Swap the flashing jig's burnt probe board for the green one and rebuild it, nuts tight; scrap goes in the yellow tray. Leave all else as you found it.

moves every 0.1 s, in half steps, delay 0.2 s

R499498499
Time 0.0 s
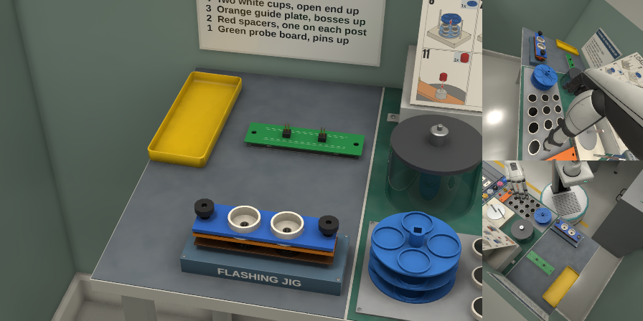C540 R599681440500600500431500573137t521485675i530648677m506649678r482650673l460647646e572603333

hold
Ri501500500m501500500r500485502l500497502
Ri503500500m502500500r501441491l502469509
Ri503500500m503500500r502417458l509424494
Rr503431425l510415454
Rr502470436l506447436
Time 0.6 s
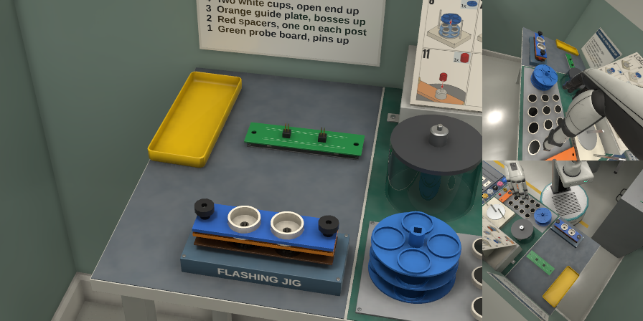C540 R599681440500600500431500573137t521485675i533648677m508649678r483587660l464607655e572603333

Rl501486452
Rr501500492l500501482
Rr501500497l501500495
R499488499l501500497
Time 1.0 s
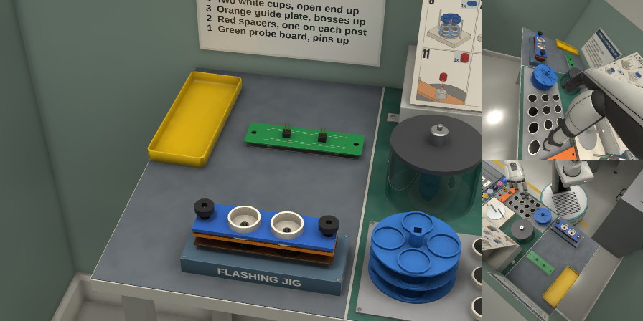C540 R599681440500600500431500573137t521484675i533648677m509649678r486557596l469554589e572603333

R499472499i501498501l501502496
R489466506500504500500t500506501i501491501m500494500
R473474516500510500500t500511502i500486501m500488500
R453486530500520500500t500512501i500489500m500488500
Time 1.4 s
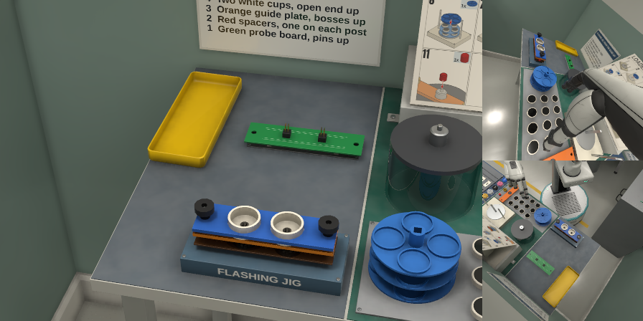C540 R598676441500600500432500574137t521486676i534644678m509648678r486557594l470555585e571602333

R431492544500528500500t500512500i500490499m500488500
R417498550501534499500t500510500i500489500m500488500
R408500552501538499500t500511500i500488500m500488500
R404498537503538500500t500511500i500487500m500488500
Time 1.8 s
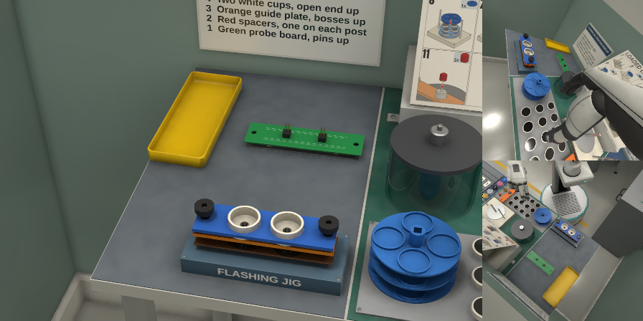C540 R582675451500600498451501587103t521503677i533626678m509629678r486557594l470556585e566601331

R404500514504538499500t500510500i500488500m500488500
R408500487504538499500t500510500i500488500m500488500
R409502458503536500500t500510500i500488500m500488500
R416502431503534500500t500510500i500488500m500488500
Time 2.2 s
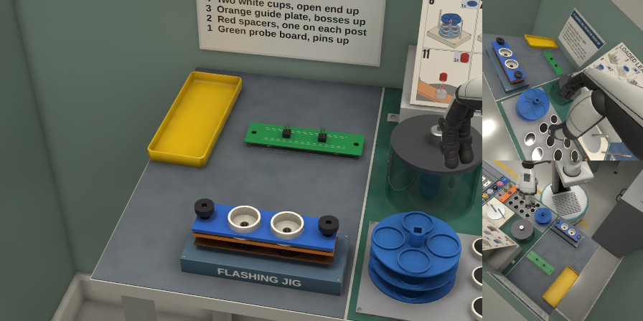C540 R564675454500600498475502597077t521515677i534612678m509615678r486557594l470556585e559599323

R428502417503530500500t500510500i500488500m500488500
R435504410503526500500t500510500i500495500m500488500
R435506407500526500500t500510500i500495500m500495500
R438504410497526500500t500505500i500499500
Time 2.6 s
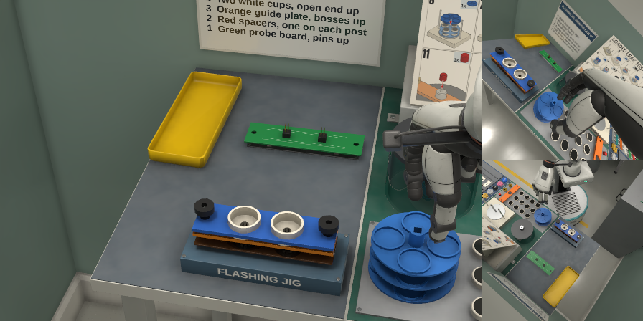C540 R548676437500600501499499600050t521528677i534598678m509599678r486557594l470556585e557599301

R442504417497524500500t500509498i499493499m500495498r500501498l500500498
R450506428497520500500t500501500i500499500m500498500r499500500l500500499
R465504448496514501500t500502500i500499500m500499500
R479502470494508500500t501514497i500494498m500495498r500500498l500500498
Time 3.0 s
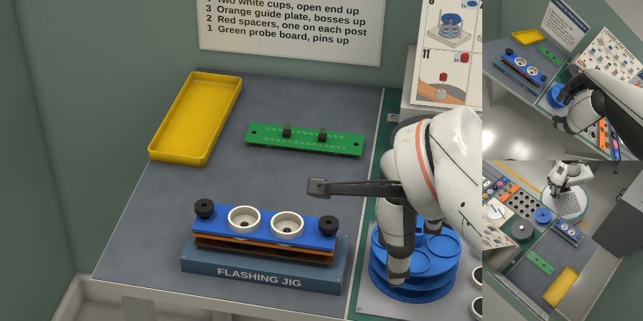C540 R535677419500600502518497598036t522537676i533593678m509594677r486557593l470556584e564602285

R492500489494504500500t500501500i500501500m501500500r500500501l500500501
R497502497t500499501m500501501r500500501
Rt499494502
hold
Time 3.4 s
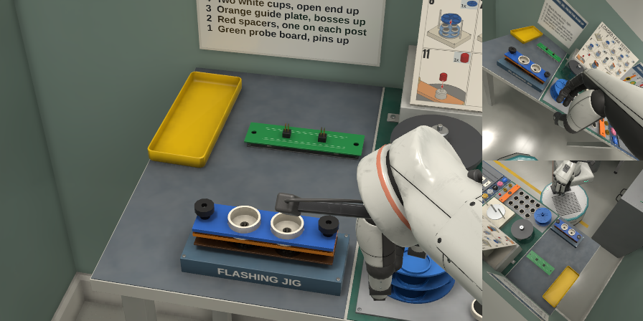C540 R533678415500600500522499598033t522539676i533593678m509594677r486557594l469556584e566602285

B503499500
B511494500
B524487500
B536481499
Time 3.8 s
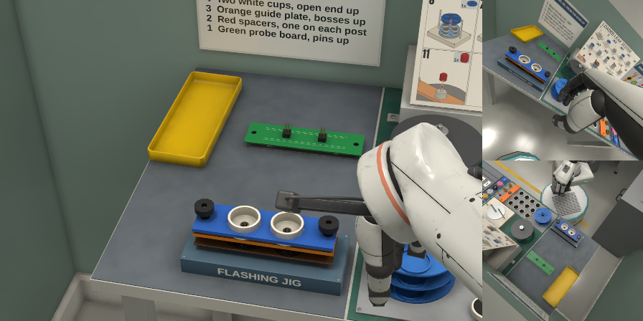C540 R532677416500600500522500598036t521538677i533595678m509595678r486557594l469556585e565602287

R500502506 B545476499
B550474500
R500500503500500500500 B550473500
B547475499
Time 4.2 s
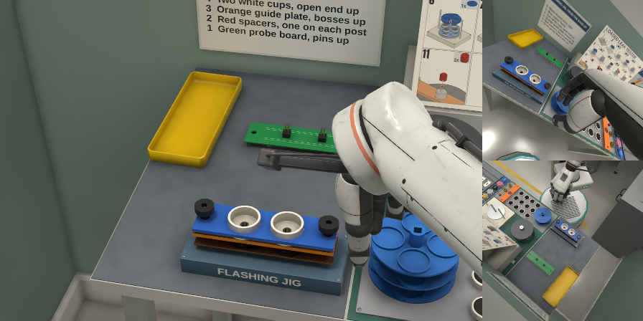C540 R527678437500600500522500598036t521538677i533595678m509595678r486557594l469556585e560602307

B540479499
B531484500
B517491500
R503496494
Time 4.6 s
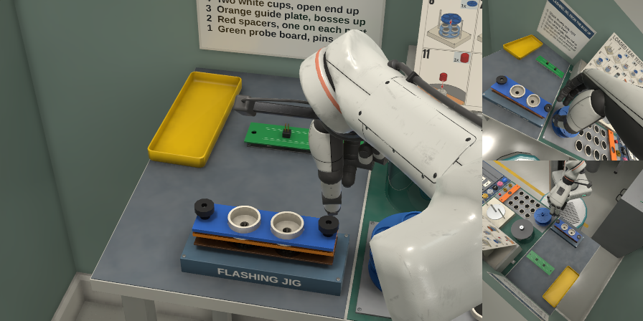C540 R522678458500600500522500598036t521538677i533595678m509595678r486557594l469556585e554602327

hold
hold
hold
hold
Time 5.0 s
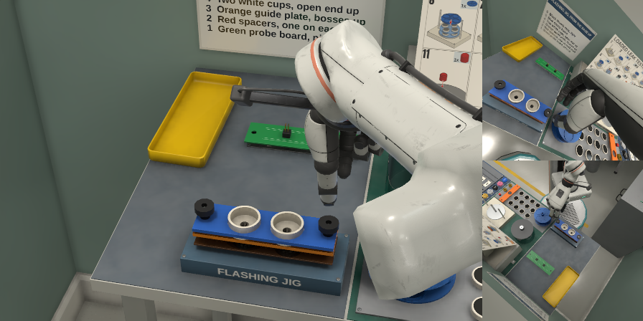C540 R522678458500600500522500598036t521538677i533595678m509595678r486557594l469556585e554602328

hold
R499512501
R497526503
R496532501
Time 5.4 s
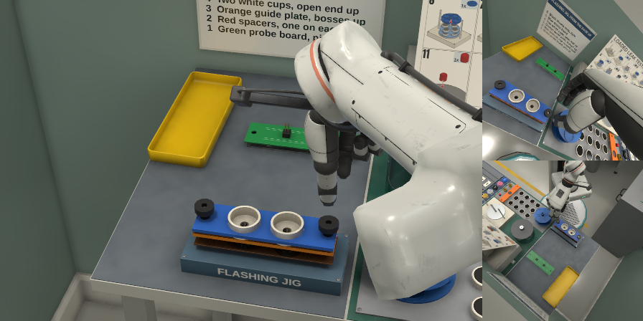C540 R521679458500600500522500598036t521538677i533595678m509595678r486557594l469556585e554602328

R496530501
R499518501
R500506500
hold
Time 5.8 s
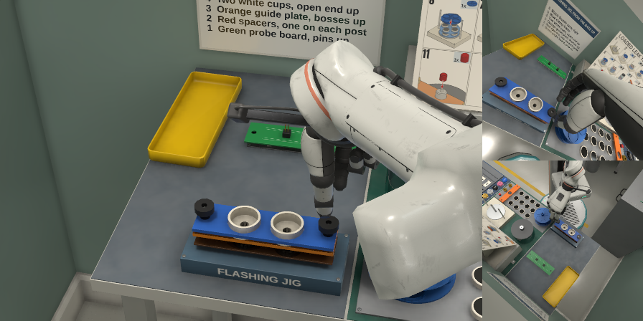C540 R521685459500600500522500598036t521538677i533595678m509595678r486557594l469556585e553602330

hold
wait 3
R501504501500512500500
R501510501500524500500
R500518503500538500500
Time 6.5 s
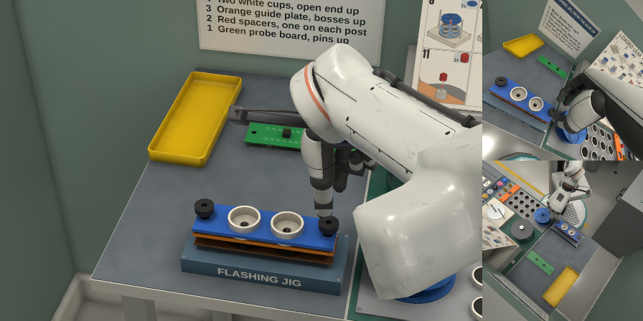C540 R521685459500600500526500597036t521538677i533595678m509595678r486557594l469556585e554602331

R500520503500550500500
R499524504499556501500
R499522504497556500500
R500524503499556499500
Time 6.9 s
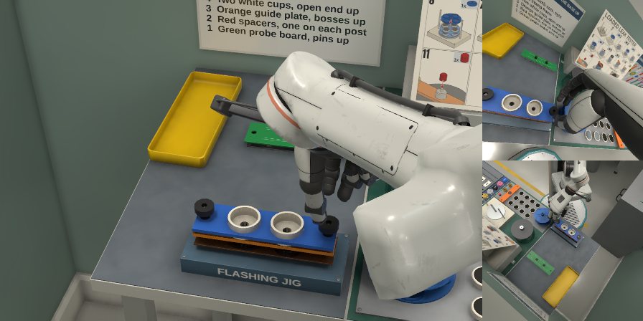C540 R521689460499600501557500582036t521538677i533595678m509595678r486557594l469556585e552600340

R500524503499554499500
R500526503499542499500
R500528503499530499500
R500530500
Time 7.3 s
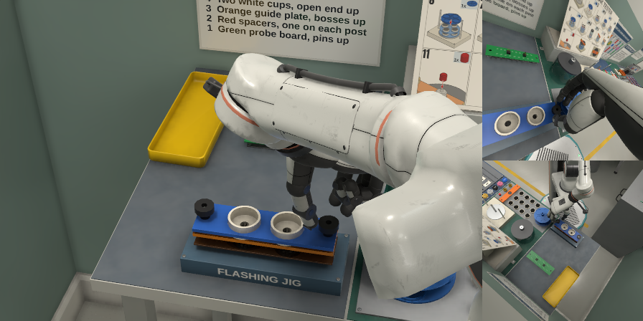C540 R521694460499600501584500554036t521538677i533595678m509595678r486557594l469556585e546598352

R500526500499504501500t500505500i500498500m500497500
R501514499t500507500i500496500m500495500
R501504499500500500500t500507500i500496500m500495500
Rt500506500i500495500m500495500
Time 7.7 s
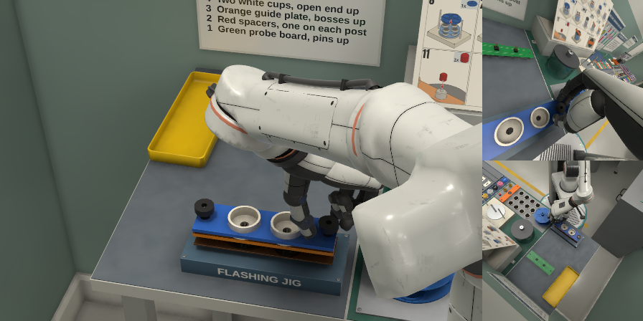C540 R521700460499600500588501548030t521542677i533593678m509592678r486557594l469556585e543598356

Rt500505500i500495500m500501500
Rt500500499i500495500
Rt500507498i500498499m500495498r500500499l501500499
Rt501517494i499493497m500489496r500500496l501500496
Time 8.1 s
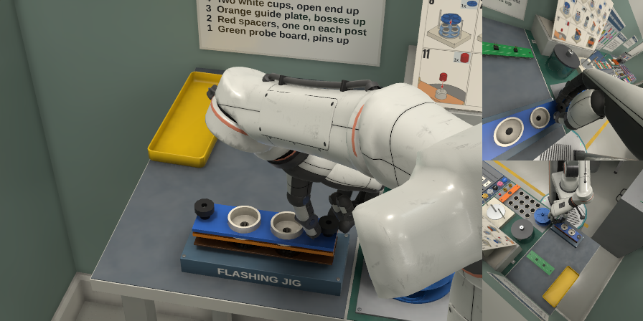C540 R521700460499600500588501548024t522546677i534589679m509592678r486557594l469556585e543598356

Rt502522493i498491496m500488496
Rt502524492i498489496m500488495r500500496l501501496
Rr500500496l501501496
Rr500501496
Rr500501496l500501497
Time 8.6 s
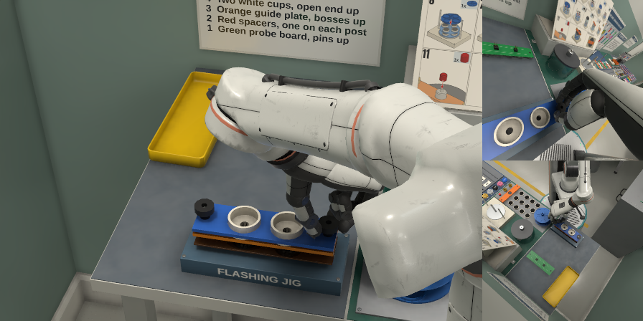C540 R521700460499600500588501548020t522548676i533588677m509590678r486557589l470556580e543598356

Rr500501496l500501497
R501496499
Rr500501496l500501497
hold
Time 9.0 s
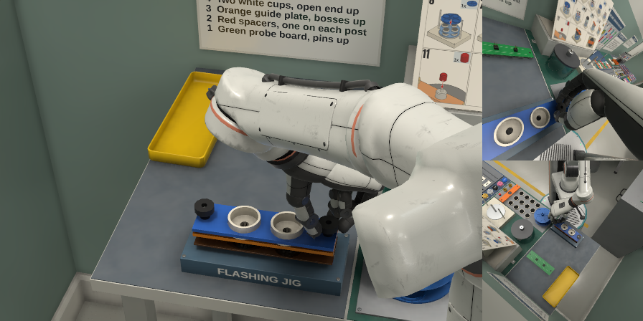C540 R521700460499600500588501548020t522548676i533588677m509590678r486557584l469558576e543598356

hold
R500498497500488500500r499502498l500501498
R500498497500474500500
R501496499500460500500t501526491i498488497m499486495r499502499
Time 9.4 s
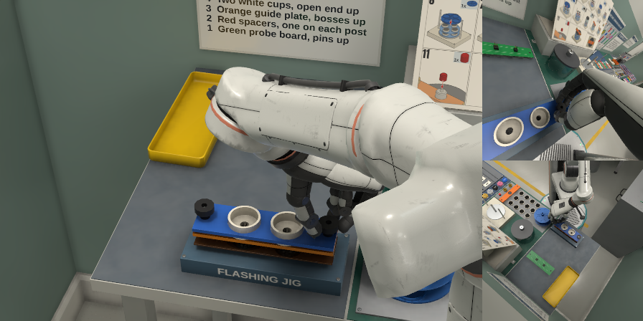C540 R521700460499600500587501549020t522548676i533588677m509590678r486558581l469559573e544598355

R501496499500450500500t502529489i498486496m499484494r500502499
R501498499503446500500t502532488i498484495m499483493
R500498500503444500500
R500496500501444501500
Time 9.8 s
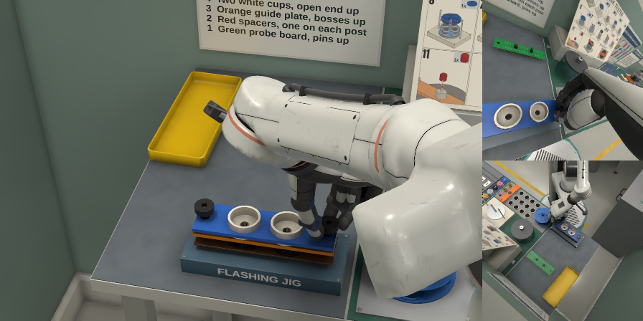C540 R521700460500600499567501574019t522548676i534587678m509589678r486561579l469560572e549599346

R500498500501446501500t503532487i497486495
R500498500501458501500
R500496500501468501500
R500498500501482501500
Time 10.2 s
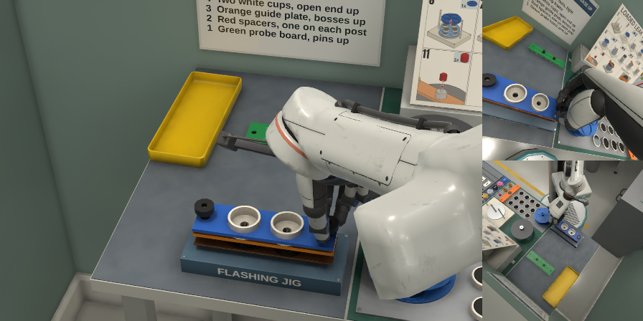C540 R521700460500600499532501595019t521548676i534587677m509589678r486561579l469560572e551600337

hold
hold
Rt503525492i498490497m499487495
Rt501509498i499496499m500495499
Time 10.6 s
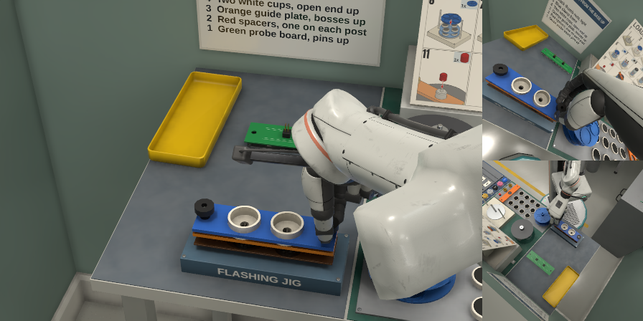C540 R521700460500600500521500598020t521547676i533587678m509590678r486561579l469560572e551600335

R500502500t500499500i500501500m500501500
R501506501i500501500m500501500
R503510500t500499500i500502500m500502500
R504512499t500499500i500503500m500503500
Rt500494500i500506500m500506500r500499502l500499502
Rt500492500
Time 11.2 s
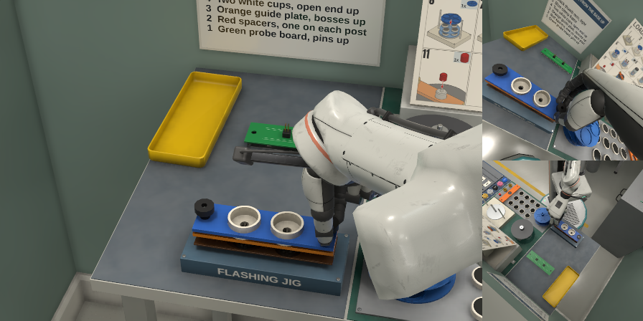C540 R521701460500600500521500598024t521545677i533589678m509591678r486561579l469560572e551600335

R501506499t500491500m500505500r500497509l501497507
Rt500496500r500498506l502496506
R503504500i501503501m500504500r500496506l501498507
R504498507t500501500r500498505l501499505
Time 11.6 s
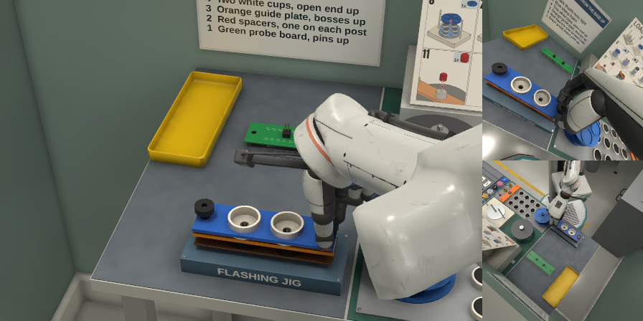C540 R521701460499600500521500598037t521537676i533593677m509596677r486558585l469557577e551600335

R507492516m500502501l500501504
R528492523m500498500r500500503l501500503
R545494528m500496500r500501502
R533498544t499505500i500499500r500501502
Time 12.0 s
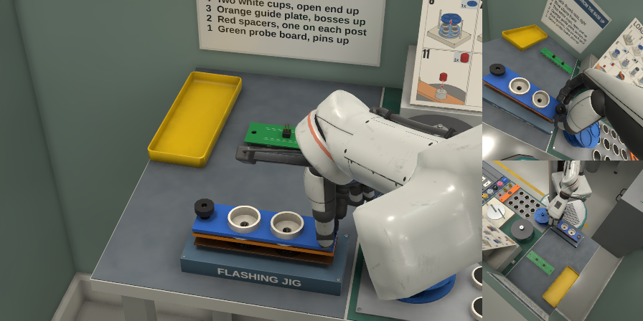C540 R524700463500600500521501598043t522533677i534596678m509599678r486556592l470556584e550600337

R506498557501500499500t500508499
R470498547t503509499
R448498521t507508499
R445500485t508502500
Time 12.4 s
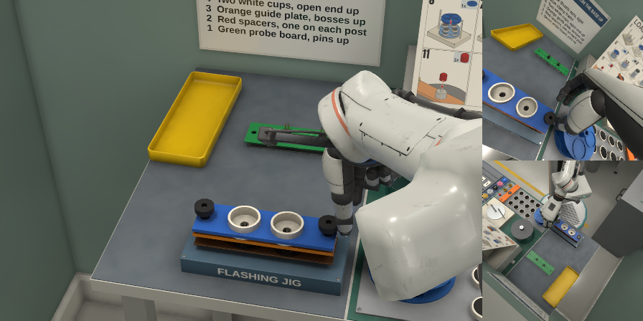C540 R527700472500600499521501598038t515536677i534595678m509595678r486557593l470555585e547599345

R463500455t506497501
R497500443t503493501
R530502448t500491502
R551502477t496491502
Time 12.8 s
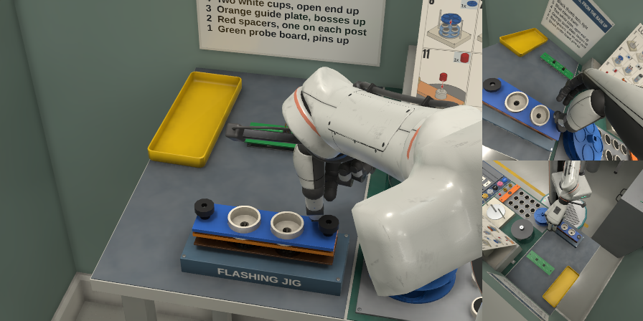C540 R518699468500600500521500598028t526546675i534595678m509595678r486557593l470555585e549599341

R557502511t491495501
R537502542t491502499
R507500558t494507498
R470498547t499510499
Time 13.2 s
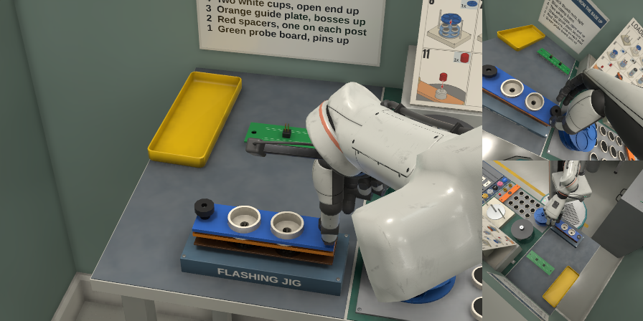C540 R527700465500600500521500598045t522529678i534595678m509595678r486557593l470555585e548599339

R446498523t505510499
R443498486t510505500
R462502453t510497501
R497502441t506492502
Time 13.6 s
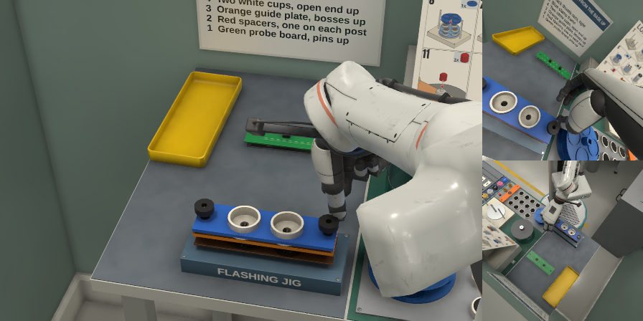C540 R521699473500600499521501598029t516545675i534595678m509595678r486557593l470555585e547599346

R531502449t501490502
R552502479t497490502
R558502510t491494501
R537502542t490501500
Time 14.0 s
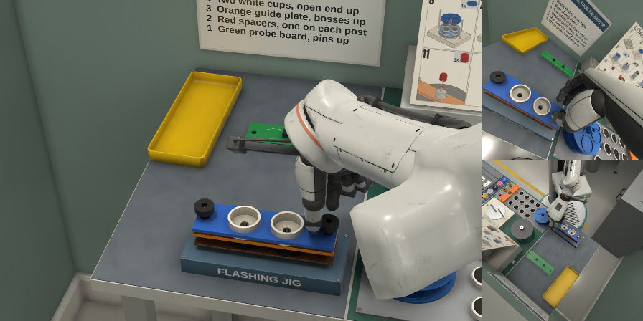C540 R522699463500600501521499598037t530537677i534595678m509595678r486557593l470555585e550600337

R507500558t493507499
R472498548t499510499
R446498523t505511499
R443498486t510507500
